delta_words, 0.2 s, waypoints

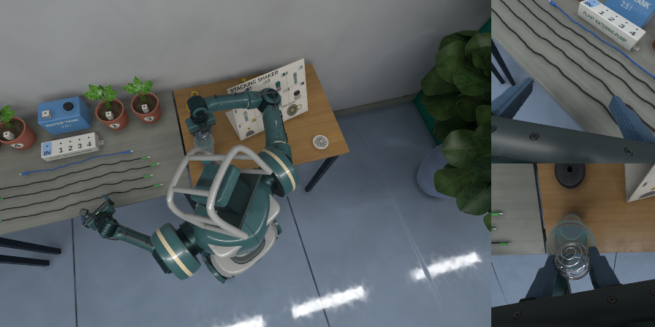R -147 1112 588, 0 100 0, 90 0 45, 45. L -626 1283 306, -62 58 53, 65 -1 76, 110. Base. Camera 2194, 3 93 38, 100 -3 0

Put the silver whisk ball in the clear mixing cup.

R left 3 down 11 near 4 close 3 L right 0 B500500500
